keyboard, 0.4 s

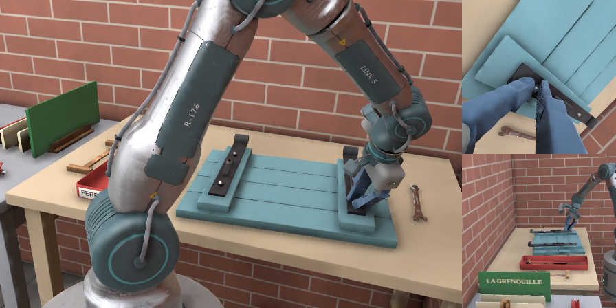R 291 461 827, -9 91 40, -22 -41 89, 10. Base. Camera 518, 2 41 91, 100 -4 0

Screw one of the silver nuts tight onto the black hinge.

> d3 s1 e37
